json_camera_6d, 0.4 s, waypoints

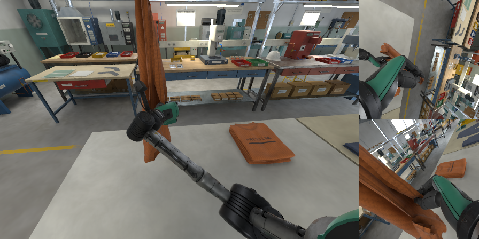R -64 -57 564, -31 -21 93, 94 -19 27, 0, tips 15 38 124, 22 51 126, 3 49 126, -13 47 121, -27 49 109. L -117 -386 344, 32 -44 84, 53 -66 -54, 0, tips 8 -48 121, 22 -48 125, 4 -53 128, -13 -47 122, -28 -49 110. Base. Head -11 36. Camera 712, 0 -81 -59
{"right": {"position": [-0.064, -0.057, 0.564], "rotation": [-0.115, -0.959, -0.260, 0.944, -0.186, 0.271], "gripper": 0.000, "thumb": [0.015, 0.038, 0.124], "index": [0.022, 0.051, 0.126], "middle": [0.003, 0.049, 0.126], "ring": [-0.013, 0.047, 0.121], "little": [-0.027, 0.049, 0.109]}, "left": {"position": [-0.117, -0.386, 0.344], "rotation": [-0.787, -0.617, -0.018, 0.526, -0.655, -0.542], "gripper": 0.000, "thumb": [0.008, -0.048, 0.121], "index": [0.022, -0.048, 0.125], "middle": [0.004, -0.053, 0.128], "ring": [-0.013, -0.047, 0.122], "little": [-0.028, -0.049, 0.110]}, "base": [0.000, 0.000, 0.000], "head": [-0.199, 0.630]}

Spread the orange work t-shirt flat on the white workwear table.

{"right": {"position": [-0.038, -0.063, 0.557], "rotation": [-0.250, -0.934, -0.257, 0.911, -0.316, 0.263], "gripper": 0.000, "thumb": [0.022, 0.082, 0.097], "index": [0.018, 0.024, 0.112], "middle": [0.006, 0.035, 0.118], "ring": [-0.013, 0.047, 0.122], "little": [-0.027, 0.050, 0.109]}, "left": {"position": [-0.124, -0.382, 0.342], "rotation": [-0.660, -0.742, -0.116, 0.699, -0.550, -0.458], "gripper": 0.000, "thumb": [0.021, -0.084, 0.098], "index": [0.017, -0.023, 0.111], "middle": [0.005, -0.034, 0.117], "ring": [-0.013, -0.047, 0.122], "little": [-0.028, -0.049, 0.110]}, "base": [0.000, 0.000, 0.000], "head": [-0.199, 0.630]}
